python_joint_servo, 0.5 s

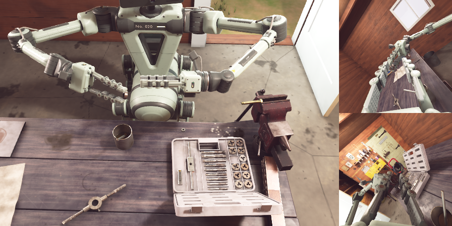R joints 97 58 -79 103 -37 25 16, 624 -55 273, 43 90 -5, 44 -26 -86, 22. L joints 120 51 -115 96 27 44 -129, 579 26 283, 10 -99 7, -85 -12 -52, 40. Torso joints 228. Camera 1199 111 903, -63 -1 -78, -3 100 0
right.servo_j([1.686, 1.010, -1.381, 1.804, -0.647, 0.433, 0.272])
right.gripper.move(0.022)
left.servo_j([2.096, 0.893, -2.009, 1.683, 0.469, 0.770, -2.259])
left.gripper.move(0.040)
torso.move(0.228)

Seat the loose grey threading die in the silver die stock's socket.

right.servo_j([1.508, 1.011, -1.206, 1.858, -0.503, 0.393, 0.128])
right.gripper.move(0.000)
left.servo_j([1.885, 0.955, -1.839, 1.806, 0.695, 0.579, -2.469])
